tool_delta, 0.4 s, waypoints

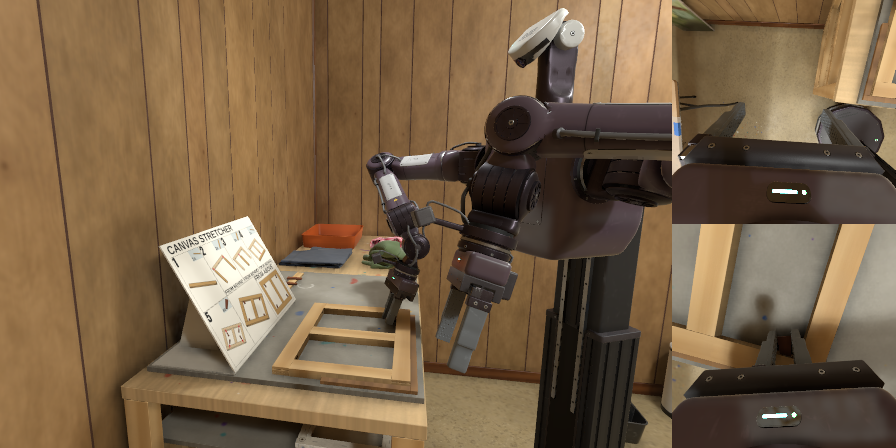R 140 415 948, -33 94 -5, -16 0 99, 20. L 147 232 446, -32 94 -14, 16 19 97, 110. Base. Camera 444, 0 17 99, 100 0 0

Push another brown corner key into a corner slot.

R498500500500499500513 L500500500 B500500500
